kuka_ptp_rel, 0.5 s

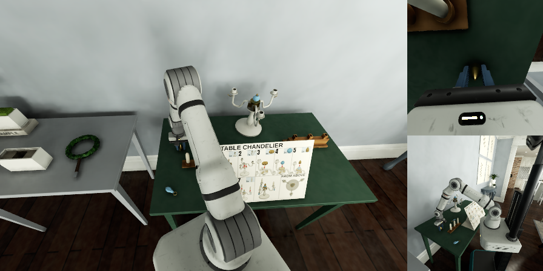R joints 6 56 97 0 27 16, 614 -57 775, 1 0 -100, 36 93 0, 28. Torso joints 545. Base. Head -28 48. Camera -6 113 1576, 60 -31 -74, -46 -89 0

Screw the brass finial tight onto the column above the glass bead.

PTP_REL {A1 -0.54, A2 -4.84, A3 1.31, A4 -0.37, A5 3.12, A6 -0.65}
GRIP(22.3)
